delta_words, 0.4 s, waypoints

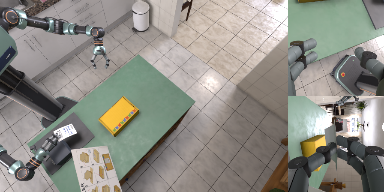R -530 1039 200, 51 11 85, 9 -99 7, 0, tips 0 -6 145, 12 7 146, -12 6 146. L -328 1062 710, -2 71 -71, -89 -33 -31, 59, tips 0 39 146, 12 -38 146, -12 -38 147. Base. Camera 1251, -1 91 41, 100 1 0

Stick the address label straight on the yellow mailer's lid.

R right 2 away 2 tipaway 0t500511495i500491496m500491496 L right 1 down 1 away 2 tipaway 0 open 1t500500500i500499500m500500500 B550614458
